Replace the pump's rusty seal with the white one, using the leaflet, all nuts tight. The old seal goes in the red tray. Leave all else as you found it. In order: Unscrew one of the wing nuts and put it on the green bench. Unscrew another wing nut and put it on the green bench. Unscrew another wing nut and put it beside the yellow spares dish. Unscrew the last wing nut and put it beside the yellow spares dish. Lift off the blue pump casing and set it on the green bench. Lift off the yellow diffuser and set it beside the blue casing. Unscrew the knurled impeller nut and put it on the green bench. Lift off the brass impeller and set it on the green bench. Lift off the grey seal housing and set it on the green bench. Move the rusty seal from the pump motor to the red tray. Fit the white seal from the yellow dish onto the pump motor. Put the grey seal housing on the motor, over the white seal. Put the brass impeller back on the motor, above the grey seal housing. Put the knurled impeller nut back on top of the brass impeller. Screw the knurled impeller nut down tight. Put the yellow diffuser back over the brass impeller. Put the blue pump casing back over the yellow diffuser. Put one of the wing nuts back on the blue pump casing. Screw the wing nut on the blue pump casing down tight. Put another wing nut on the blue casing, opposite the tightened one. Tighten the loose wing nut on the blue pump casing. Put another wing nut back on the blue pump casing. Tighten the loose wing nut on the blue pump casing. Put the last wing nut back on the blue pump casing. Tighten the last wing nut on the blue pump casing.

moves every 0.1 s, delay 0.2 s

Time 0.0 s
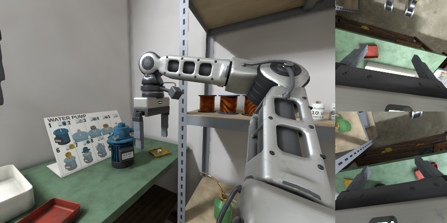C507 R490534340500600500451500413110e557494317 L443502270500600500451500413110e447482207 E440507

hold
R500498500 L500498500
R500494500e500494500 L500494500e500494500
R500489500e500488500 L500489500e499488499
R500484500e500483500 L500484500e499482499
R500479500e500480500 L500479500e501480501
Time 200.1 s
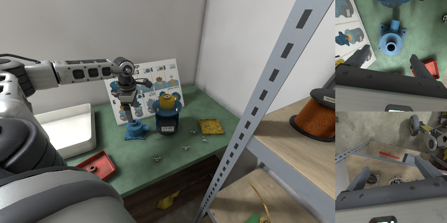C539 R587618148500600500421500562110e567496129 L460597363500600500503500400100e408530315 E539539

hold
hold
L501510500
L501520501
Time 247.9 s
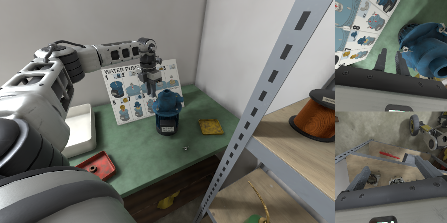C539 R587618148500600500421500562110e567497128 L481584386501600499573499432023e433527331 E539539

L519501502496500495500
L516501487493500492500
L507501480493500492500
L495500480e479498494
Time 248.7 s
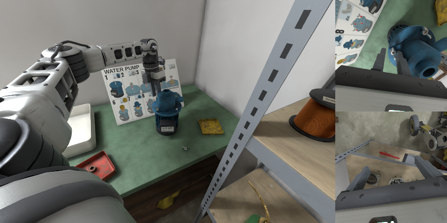C539 R587618148500600500421500562110e566497128 L485584382510599491573486433027e435528332 E539539

L491499522507500509500
L508500522
L519500517500500500500
L522501513498500497500
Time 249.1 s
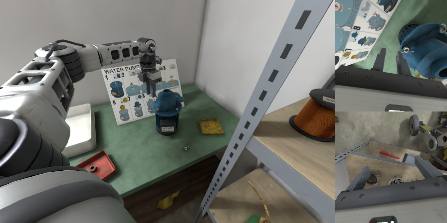C539 R587618148500600500421500562110e566497128 L480584387500600499573499432027e433527331 E539539

L519502502496500495500
L515502487493500492500
L507501480493500492500
L495500480
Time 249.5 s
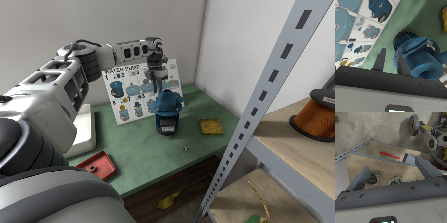C539 R587618148500600500421500562110e566497128 L488584389505600495573493432026e443527334 E539539

L485500483500500500500
L478500485502500502500
L477499496504500505500
L481499512507500508500
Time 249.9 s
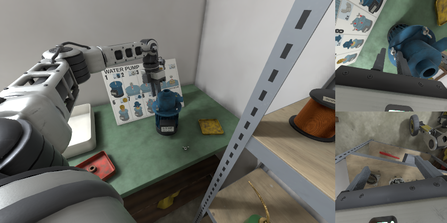C539 R587618148500600500421500562110e566497128 L485584382510599491573487433027e435528332 E539539

L492499522507499508500
L507499522
L519500517
L522501514499500498500
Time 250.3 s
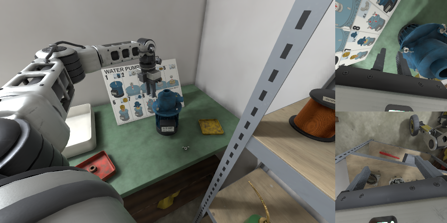C539 R587618148500600500421500562110e566497128 L480584386501600499574499432027e433528331 E539539

L520501503496500495500
L515502487493500492500
L507501480493500492500
L495500480
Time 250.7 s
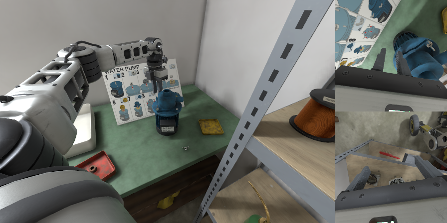C539 R587618148500600500421500562110e566497128 L488585389505600495574493433026e443528334 E539539

L485500483500500500500
L478500485501500502500
L477500495504500505500e482496493
L481499512507500508500e497494499
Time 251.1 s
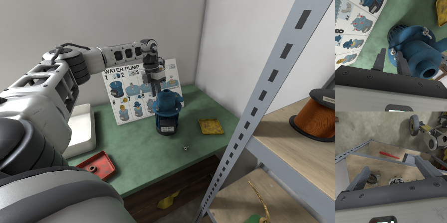C539 R587618148500600500421500562110e566497128 L486585382510599491573487433027e435529332 E539539

L491499522507500508500e511495504
L507500522
L519500517
L522501513498500498500
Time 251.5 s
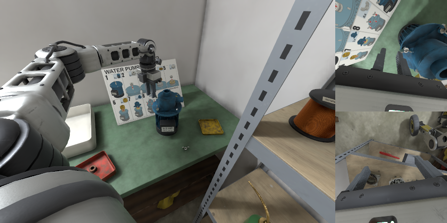C539 R587618148500600500421500562110e567497128 L480584386501600499574499432027e433527331 E539539

L520501502495500495500
L516501488493500492500
L508501481494500492500
L498500482
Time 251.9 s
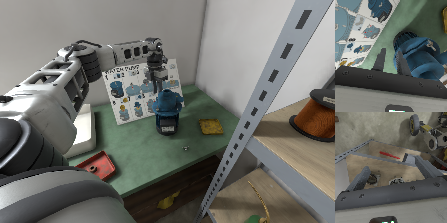C539 R587618148500600500421500562110e566497128 L488585389505600494573492433026e443528334 E539539

L493500487499500498500
L493500493
L496501497499500500490
hold
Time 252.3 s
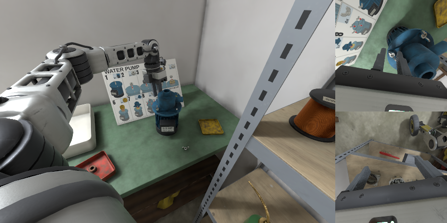C539 R587618148500600500421500562110e566497128 L488585383512599491573485433027e437529332 E539539

hold
hold
L499500500500500501500
L501499498
L502499497500500500493
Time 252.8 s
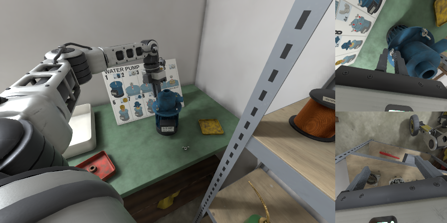C539 R587618148500600500421500562110e566497128 L488585383512599490573484433017e436529332 E539539

hold
hold
hold
L500500500503500504500
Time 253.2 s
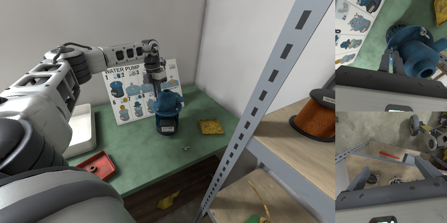C539 R587618148500600500421500562110e566497128 L488585382511599490573485433009e436529332 E539539

L500499500509500509500
L500499500510500510491
hold
hold
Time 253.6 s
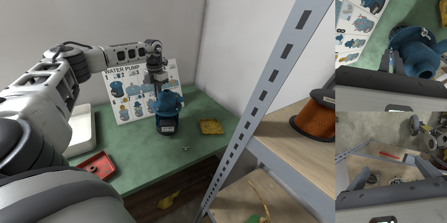C539 R587618148500600500421500562110e566497128 L488584382503600498573496432009e436528332 E539539

hold
L500500501500510500500
L500500501500528500500
L500500500500539500500
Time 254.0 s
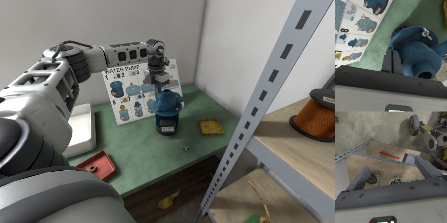C539 R587618148500600500421500562110e566497128 L488584382500600500572500431002e436528332 E539539

L500500500500541500500
L500500500500531500500
L500500500500516500500
hold
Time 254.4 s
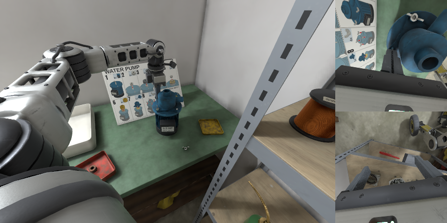C539 R587618148500600500421500562110e566497128 L488584382500600500528500404002e436528332 E539539

hold
L500500500500501500510
L500500500500501500507
L502500498
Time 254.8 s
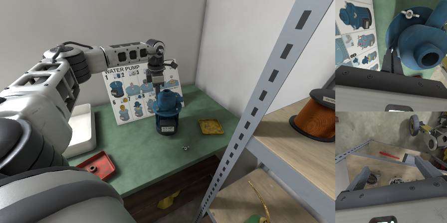C539 R587618148500600500421500562110e566497128 L488584382500600500522500402002e436528332 E539539

hold
L501497499
L501482499
L503463498500501500500
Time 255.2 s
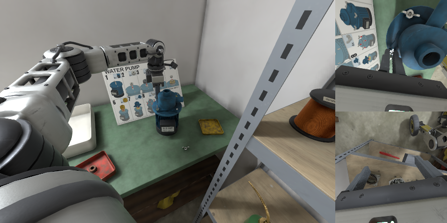C539 R587618148500600500421500562110e566497128 L488584382500600500521500402008e436528332 E539539

L507449492e502480499
L512447483500502500500
L523462468500503500500
L533483455500503501500
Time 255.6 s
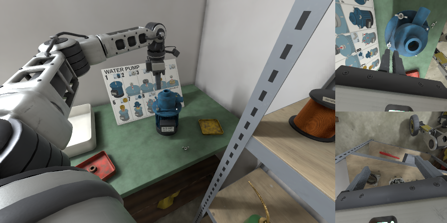C539 R587618148500600500421500562110e566497128 L490568380500600500520500402008e437524332 E539539

L537506450499503501500
L536523450499503500500
L533537454499503500500
L530545459499503500506e512511504
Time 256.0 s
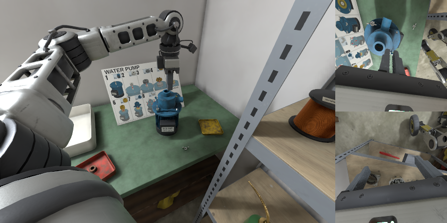C539 R587618148500600500421500562110e566497128 L504564361499600500515500401008e438520332 E539539

L526553465499503499500e513514504
L521558470500503499500e515518504
L516562476500503500500
L512563482500503500500
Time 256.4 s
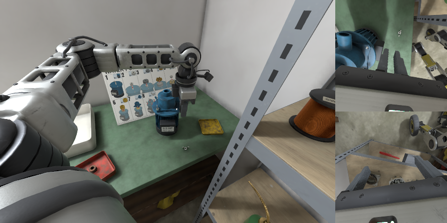C539 R587618148500600500421500562110e566497128 L516584345500600500510500401014e444525334 E539539

L508558490500503499500
L504549495500502499500
L501532498
L500516500500501500500
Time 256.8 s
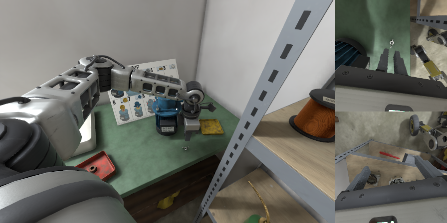C539 R587618148500600500421500562110e566497128 L521609338500600500506500400014e451535335 E539539

L500506500
hold
hold
hold
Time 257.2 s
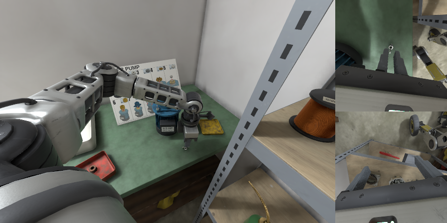C539 R587618148500600500421500562110e566497128 L521616337500600500505500400014e453539335 E539539

L499509500
L499519500
L499520500
L500514500
L500507500
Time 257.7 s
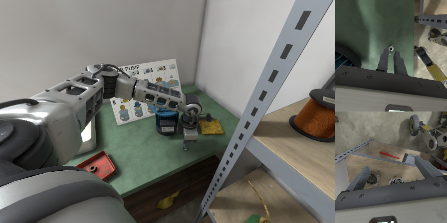C539 R587618148500600500421500562110e566497128 L521620338500600500505500400014e453541335 E539539

hold
L500500500
L500500500500500500486
hold
hold
